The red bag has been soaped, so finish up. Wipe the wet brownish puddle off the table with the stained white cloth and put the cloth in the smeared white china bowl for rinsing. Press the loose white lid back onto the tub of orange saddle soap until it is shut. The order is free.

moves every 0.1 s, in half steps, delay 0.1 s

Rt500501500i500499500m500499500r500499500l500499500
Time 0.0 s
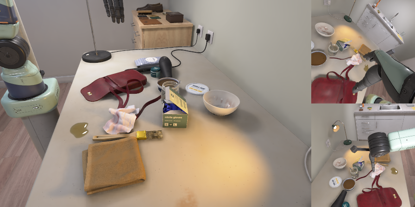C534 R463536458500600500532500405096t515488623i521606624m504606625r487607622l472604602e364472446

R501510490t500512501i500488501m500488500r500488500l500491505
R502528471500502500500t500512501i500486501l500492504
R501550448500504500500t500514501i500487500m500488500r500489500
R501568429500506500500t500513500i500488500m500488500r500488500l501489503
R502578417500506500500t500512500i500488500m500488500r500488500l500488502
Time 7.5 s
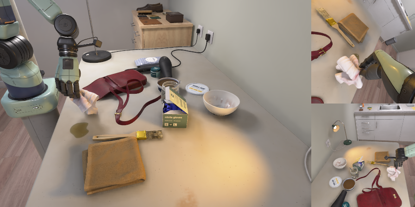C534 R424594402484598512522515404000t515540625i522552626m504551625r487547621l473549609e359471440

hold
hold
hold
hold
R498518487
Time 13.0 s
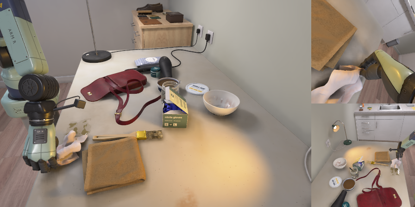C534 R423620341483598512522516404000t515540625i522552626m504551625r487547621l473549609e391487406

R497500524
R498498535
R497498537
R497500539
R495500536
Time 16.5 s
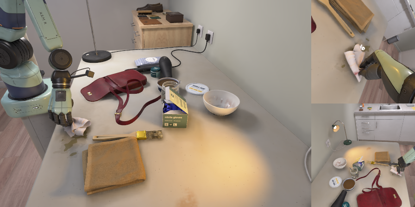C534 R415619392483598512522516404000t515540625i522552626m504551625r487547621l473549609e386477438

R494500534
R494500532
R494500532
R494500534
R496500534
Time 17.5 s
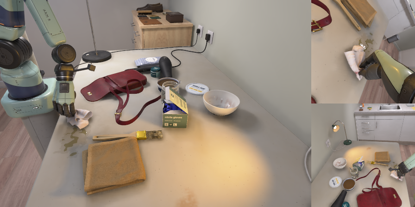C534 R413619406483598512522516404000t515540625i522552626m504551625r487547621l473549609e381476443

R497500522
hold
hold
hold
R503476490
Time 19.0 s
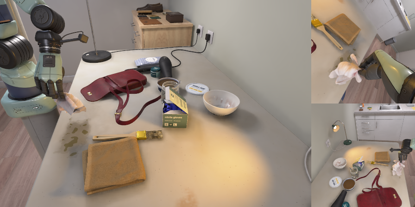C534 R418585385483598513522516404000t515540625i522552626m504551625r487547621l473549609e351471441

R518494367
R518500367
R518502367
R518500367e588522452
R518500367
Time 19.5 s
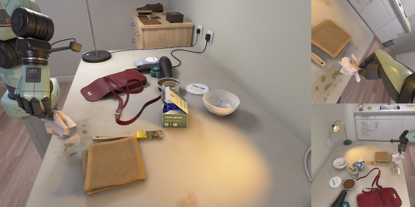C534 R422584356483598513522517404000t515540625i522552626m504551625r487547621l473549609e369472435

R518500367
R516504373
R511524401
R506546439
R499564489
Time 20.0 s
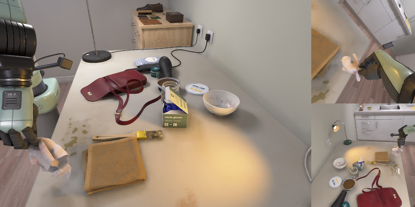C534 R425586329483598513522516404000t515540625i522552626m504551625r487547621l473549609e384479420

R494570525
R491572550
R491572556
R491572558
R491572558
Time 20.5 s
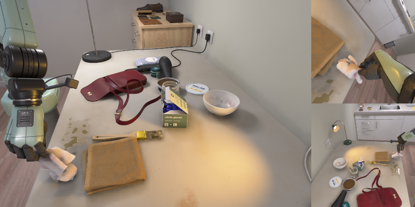C534 R424601335483598512522516404000t515540625i522552626m504551625r487547621l473549609e390482418

R491572558
R491572556
R491564550
R492552539
R495532524
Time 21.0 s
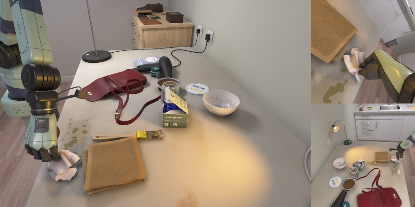C534 R422616347483598512522516404000t515540625i522552626m504551625r487547621l473549609e399486422

R498516512
hold
hold
hold
R510502509
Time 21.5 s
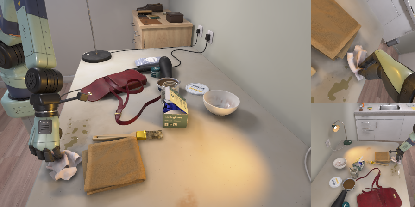C534 R422619350483598512522516404000t515540625i522552626m504551625r487547621l473549609e402487423

R519504519500504500500
R520504523499506502500
R508504521498506501500
R490502520498506501500
R475502520500506500500
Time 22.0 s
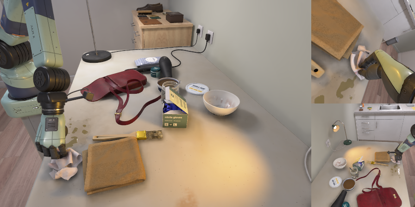C534 R424620353483598512519515403000t515540625i522552626m504551625r487547621l473549609e405488427

R466500517500506500500
R466500517500506500500
R476500518499506502500
R488500519499506502500
R508500523499506502500
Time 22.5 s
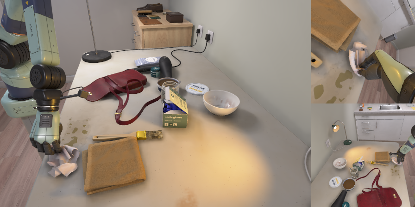C534 R418620357483598512514515402000t515540625i522552626m504551625r487547621l473549609e405488431

R520500525498506501500
R529500528498506501500
R530500526498506501500
R522500525500506500500
R508500523500506500500
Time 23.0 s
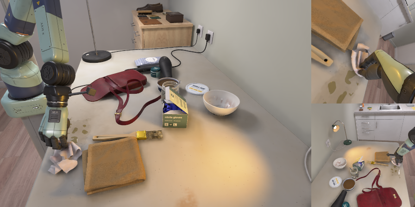C534 R423620363483598512510514401000t515540625i522552626m504551625r487547621l473549609e408489438

R488500519500506500500
R474500517499506502500
R466502517499506502500
R463502518499506502500
R471500518
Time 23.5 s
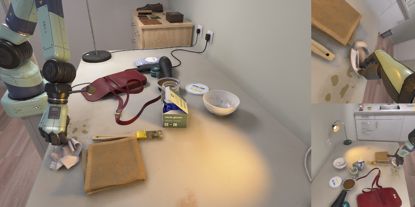C534 R419620367483598512505513401000t515540625i522552626m504551625r487547621l473549609e408489443

R485500521
R504500522
R518500524500500500500
R526500525
R528500525
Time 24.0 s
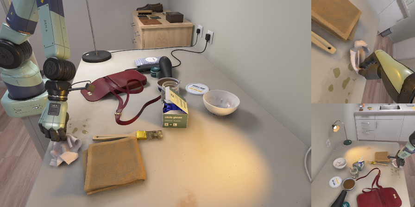C534 R418620372483598512504513401000t515540625i522552626m504551625r487547621l473549609e407489447

R520500525
R505500525
R487500521
R473500519
R466500517
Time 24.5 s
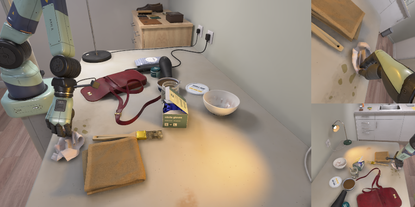C534 R420620377483598512503513401000t515540625i522552626m504551625r487547621l473549609e406489452

R464500516
R474500517
R486500519
R506500523
R520500525
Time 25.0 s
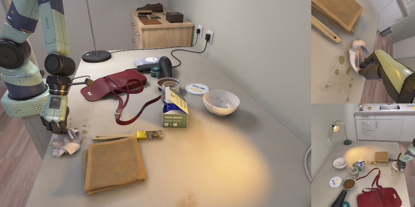C534 R414620381483598512504513401000t515540625i522552626m504551625r487547621l473549609e404487454

R530500526
R530502526
R520502525
R508500523
R490500520
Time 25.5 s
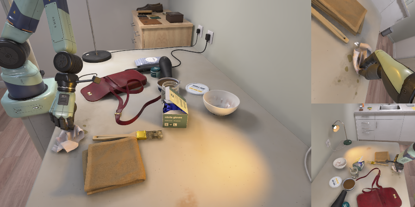C534 R419620386483598512504513401000t515540625i522552626m504551625r487547621l473549609e403488459

R475500520
R466500517
R466500517
R476500518
R490500520
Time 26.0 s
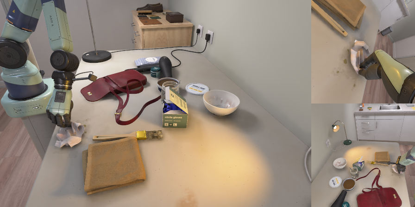C534 R414620390483598512504513401000t515540625i522552626m504551625r487547621l473549609e400487462

R506500523
R518500524
R518500518
R512500510
hold
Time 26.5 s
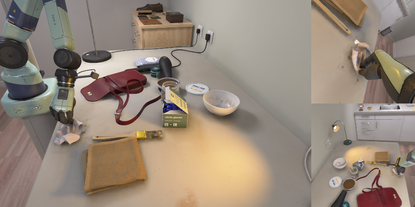C534 R415620395483598512504513401000t515540625i522552626m504551625r487547621l473549609e399487466

hold
hold
R517500507
R529500513
R530500518
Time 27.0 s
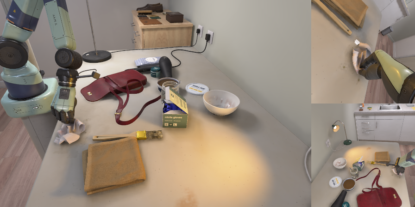C534 R417620396483598512503513401000t515540625i522552626m504551625r487547621l473549609e399487466

R516500515
R496500513
R481500509
R469500507
R467500507
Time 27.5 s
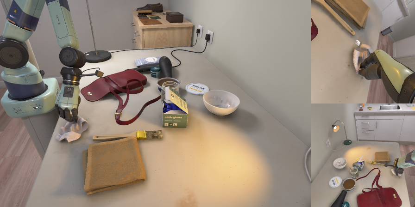C534 R418620399483598512503513401000t515540625i522552626m504551625r487547621l473549609e398488469

R478500510
R494500513
R518500516
R534502519
R542500519
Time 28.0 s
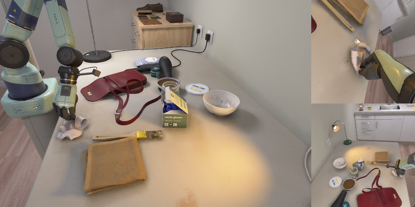C534 R416620401483598512504513401000t515540625i522552626m504551625r487547621l473549609e396487470

R540500521
R525500520
R509500517
R488500513
R470500510
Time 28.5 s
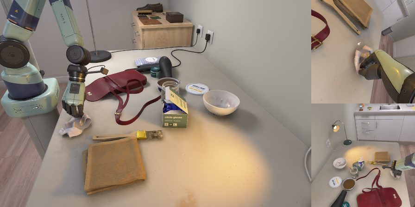C534 R422620405483598512504513401000t515540625i522552626m504551625r487547621l473549609e396488473

R458500508
R457500510
R469500512
R485500514
R505502516
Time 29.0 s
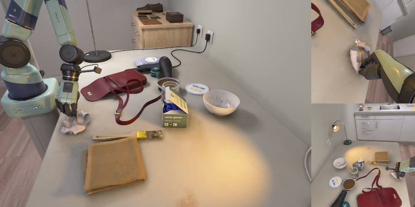C534 R415620408483598512504513401000t515540625i522552626m504551625r487547621l473549609e392487475

R523500520
R535500521
R535500521
R522500517
R502500513
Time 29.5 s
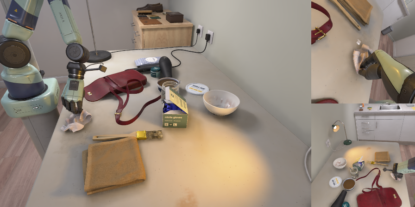C534 R420620412483598512504513401000t515540625i522552626m504551625r487547621l473549609e391487477

R481500509
R462500507
R450500506
R450500506
R463500505
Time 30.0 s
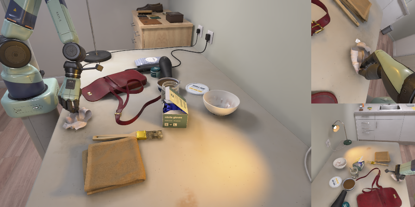C534 R414620414483598512504513401000t515540625i522552626m504551625r487547621l473549609e388486478

R479500508
R500500513
R514502515
R515502511
R508500507
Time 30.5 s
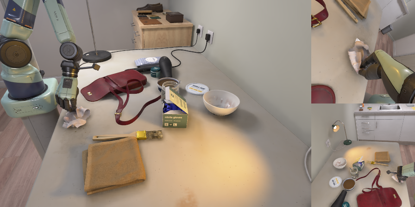C534 R412620416483598512504513401000t515540625i522552626m504551625r487547621l473549609e385486479

hold
hold
hold
R516500495
R531500488
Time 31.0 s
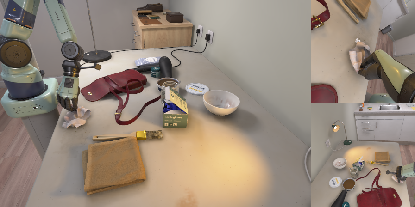C534 R412620417483598512504513401000t515540625i522552626m504551625r487547621l473549609e385486480

R530500484
R516500482
R496500478
R480500475
R470500474
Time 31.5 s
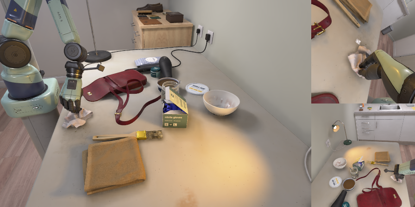C534 R416620413483598512504513401000t515540625i522552626m504551625r487547621l473549609e389487478

R470500476
R480500477
R494500477
R517500480
R532502483
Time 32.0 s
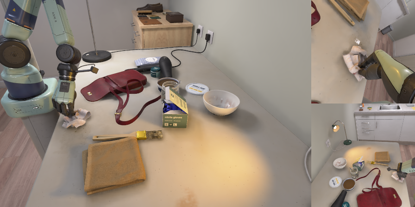C534 R412620408483598513504513401000t515540625i522552626m504551625r487547621l473549609e390486475

R542502486
R542500486
R532500485
R518500482
R498500480
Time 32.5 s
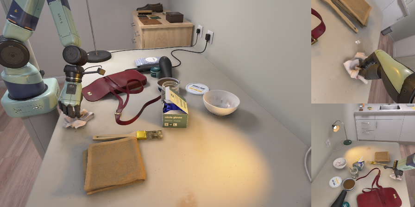C534 R419620404483598512504513401000t515540625i522552626m504551625r487547621l473549609e395488473

R482500476
R470500474
R468500474
R480500477
R494500477
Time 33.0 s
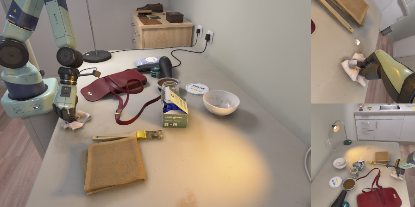C534 R415620399483598512504513401000t515540625i522552626m504551625r487547621l473549609e397487469

R517500480
R531500482
R540500485
R540500485
R530500484
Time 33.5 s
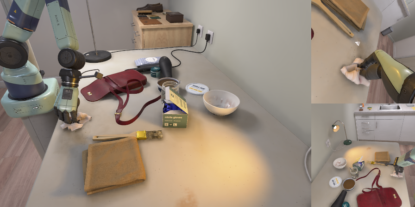C534 R420620395483598512504513401000t515540625i522552626m504551625r487547621l473549609e400488466

R514500481
R496500478
R478500477
R468500474
R466500473
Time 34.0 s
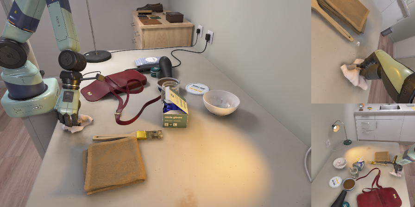C534 R420620390483598512504513401000t515540625i522552626m504551625r487547621l473549609e402489463

R478500475
R492500479
R514500481
R530500484
R540500485
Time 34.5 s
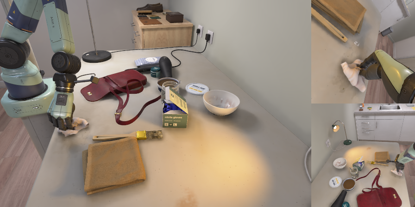C534 R418620385483598512504513401000t515540625i522552626m504551625r487547621l473549609e403488459

R542500486
R530500484
R514500481
R494500477
R480500477
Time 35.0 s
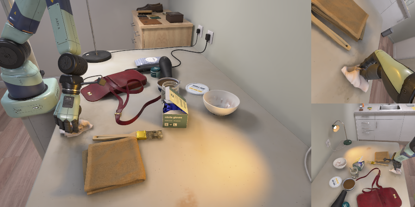C534 R425620382483598512503513401000t515540625i522552626m504551625r487547621l473549609e406490456

R480500483
hold
hold
hold
hold
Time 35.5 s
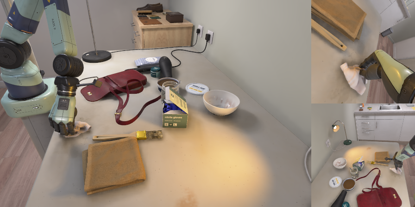C534 R422620379483598512504513401000t515540625i522552626m504551625r487547621l473549609e406489454

R502476499
R506450495
R508416494
R511398493
R520386489499500498500
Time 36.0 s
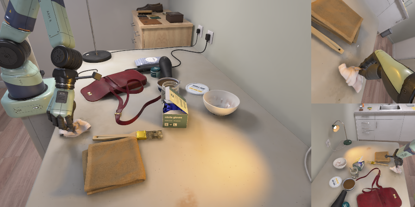C534 R423611378483598512504513401000t515540625i522552626m504551625r487547621l473549609e400485455

R532386485499498498500
R551396478498496493500
R569410473497494491500
R585426468495492488500
R594436466494492486500
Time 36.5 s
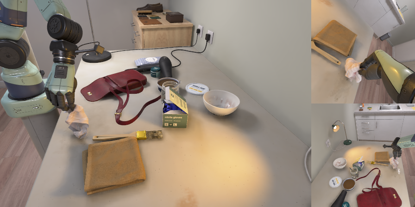C534 R433588374487599510507511401000t515540625i522552626m504551625r487547621l473549609e383477453

R597444463495490484500
R594450466495490484500
R578460472496492486500
R558470480497496491500
R533482487
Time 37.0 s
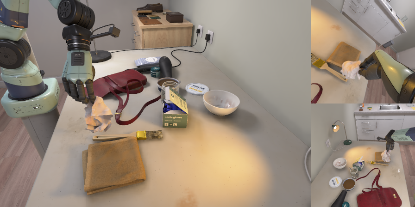C534 R453576366497600506514506401000t515540625i522552626m504551625r487547621l473549609e387478451

R514492494499498498500
hold
hold
hold
hold
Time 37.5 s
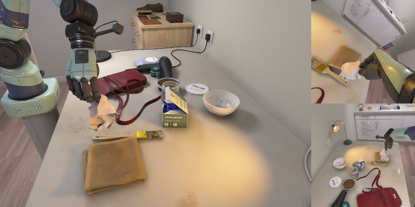C534 R456575365499600505515505401000t515540625i522552626m504551625r487547621l473549609e389479450

R525496499499494498500
R555492498497486497500
R589486496497476495500
R610484496495470494500
R623480496494466494500
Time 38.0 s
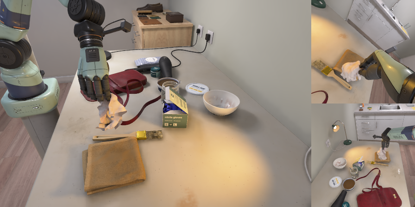C534 R466573365500600504525504403000t515540625i522552626m504551625r487547621l473549609e392480449

R626480497494464494500
R627480495494464492500
R628480493494464492500
R628480497494466492500
R628482499494466492500
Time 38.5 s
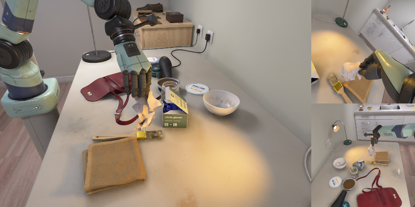C534 R494569363504600500550498413000t515540625i522552626m504551625r487547621l473549609e402485441

R627484508494464492500
R626484513494464492500
R625486524494462492500
R622488531494464492500
R621492541494464492500
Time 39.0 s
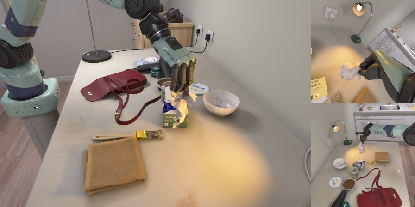C534 R522565366509600497571491430000t515540625i522552626m504551625r487547621l473549609e413494431

R619494549494464492500
R617496557494464492500
R611496561494464492500
R608496571494464492500
R601496575494464492500
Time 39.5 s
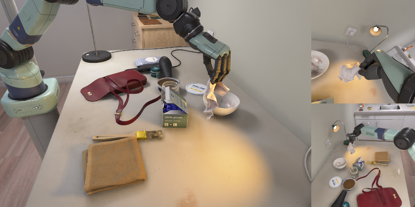C534 R548564377515599496587485453000t515540625i522552626m504551625r487547621l473549609e425507424

R592498589494464492500
R581500598494464492500
R570500607494464492500
R558500606495466494500
R545500591497472495500
